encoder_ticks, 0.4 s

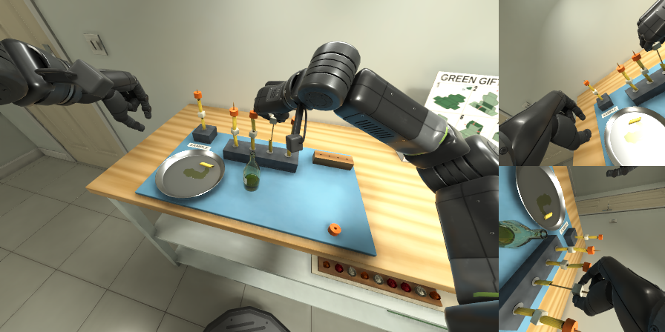R joints 100 41 -64 112 56 -80 -6, 575 -142 179, 60 -36 -71, 52 85 0, 8, tips 15 30 124, 15 61 126, 7 44 69, -10 41 62, -22 39 56. L joints 149 54 -114 118 77 -55 56, 522 170 221, 33 -6 -94, -90 28 -33, 10, tips 15 -29 125, 15 -64 126, 6 -44 74, -10 -40 66, -22 -39 59. Torso joints 182. Base. Head -8 35. Camera 162 -12 407, 71 -11 -70, -14 -99 2
3184,2516,1317,3326,2683,1136,1976,8,15,30,124,15,61,126,7,44,69,-10,41,62,-22,39,56,3740,2658,754,3396,2927,1418,2683,10,15,-29,125,15,-64,126,6,-44,74,-10,-40,66,-22,-39,59,182,0,0,2048,1958,2446

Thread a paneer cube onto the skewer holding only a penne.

3193,2512,1321,3334,2690,1123,1983,11,15,27,125,15,64,126,7,44,69,-10,41,62,-21,39,56,3649,2573,741,3331,2966,1476,2641,8,15,-30,125,15,-63,126,6,-44,74,-10,-40,65,-21,-39,59,182,0,0,2048,1958,2446
